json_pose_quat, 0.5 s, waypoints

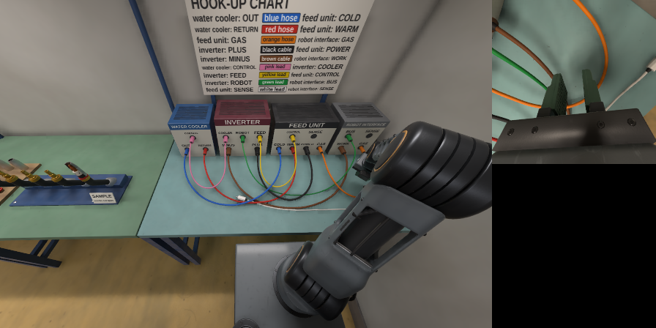R 401 -324 97, 29 -32 -90, -75 -66 0, 25. Base. Camera 17 164 628, 65 -2 -76, -3 -100 0
{"arm": {"position": [0.401, -0.324, 0.097], "rotation": [0.089, 0.888, -0.403, 0.202], "gripper": 0.025}, "base": [0.000, 0.000, 0.000]}

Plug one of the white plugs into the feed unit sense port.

{"arm": {"position": [0.295, -0.396, 0.068], "rotation": [0.134, 0.735, -0.645, 0.157]}}
